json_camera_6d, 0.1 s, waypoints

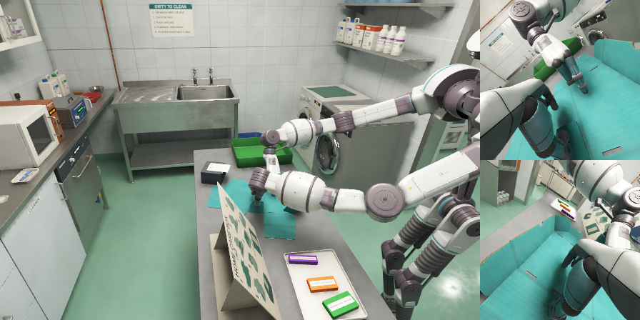R 169 139 1418, -1 87 50, -2 50 -87, 59, tips 20 5 153, 20 113 154, 9 54 91. L 76 187 1328, -11 79 60, 2 61 -79, 33, tips 25 -21 138, 24 -94 138, 8 -54 93. Base. Camera 843, 1 -87 -50
{"right": {"position": [0.169, 0.139, 1.418], "rotation": [1.000, 0.022, -0.008, -0.018, 0.497, -0.867], "gripper": 0.059, "thumb": [0.020, 0.005, 0.153], "index": [0.020, 0.113, 0.154], "middle": [0.009, 0.054, 0.091]}, "left": {"position": [0.076, 0.187, 1.328], "rotation": [0.993, 0.076, 0.088, 0.023, 0.610, -0.792], "gripper": 0.033, "thumb": [0.025, -0.021, 0.138], "index": [0.024, -0.094, 0.138], "middle": [0.008, -0.054, 0.093]}, "base": [0.000, 0.000, 0.000]}

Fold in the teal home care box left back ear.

{"right": {"position": [0.171, 0.155, 1.430], "rotation": [1.000, 0.013, -0.014, -0.018, 0.493, -0.870], "gripper": 0.057, "thumb": [0.021, 0.005, 0.154], "index": [0.021, 0.110, 0.154], "middle": [0.009, 0.054, 0.091]}, "left": {"position": [0.076, 0.176, 1.287], "rotation": [0.993, 0.074, 0.088, 0.025, 0.613, -0.790], "gripper": 0.034, "thumb": [0.023, -0.020, 0.139], "index": [0.024, -0.095, 0.138], "middle": [0.008, -0.054, 0.093]}, "base": [0.000, 0.000, -0.001]}
